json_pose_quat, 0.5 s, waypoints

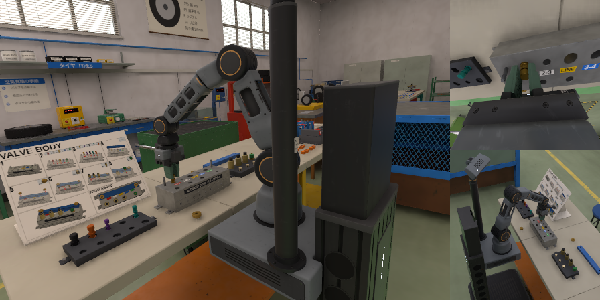R 447 111 958, 1 0 -100, 2 -100 0, 16. Base. Camera -321 617 1262, 67 -70 -24, -73 -68 -7
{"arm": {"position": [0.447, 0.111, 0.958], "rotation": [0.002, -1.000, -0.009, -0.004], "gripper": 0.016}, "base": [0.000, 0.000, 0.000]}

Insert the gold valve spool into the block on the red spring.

{"arm": {"position": [0.447, 0.111, 0.942], "rotation": [0.003, -1.000, -0.009, -0.005], "gripper": 0.000}}
